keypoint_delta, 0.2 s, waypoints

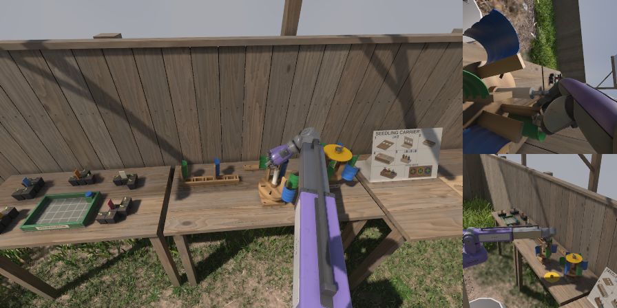R 190 662 731, -34 82 46, -79 2 -61, 3, tips 15 39 121, 23 58 122, 6 56 123, -8 28 64, -17 31 57. Base. Camera 875, 0 63 78, 100 0 0

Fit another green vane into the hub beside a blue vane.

R500506500496500497503500503t500512495i499496499m499490495r500500499l500500501 B500500500
